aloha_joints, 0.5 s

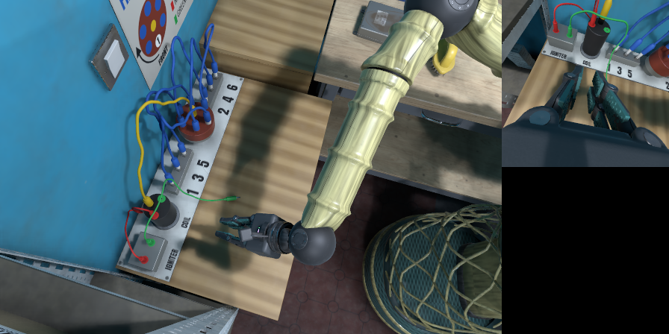R joints 110 14 62 96 58 69 102, 883 76 148, 72 -11 -69, -15 -99 1, 20. Torso joints 583. Camera 827 220 953, 4 -36 -93, -99 -15 2
[1.918, 0.242, 1.085, 1.674, 1.013, 1.196, 1.782, 0.18, 0.583]

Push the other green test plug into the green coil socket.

[1.898, 0.295, 1.104, 1.627, 1.175, 1.112, 1.564, 0.43, 0.583]
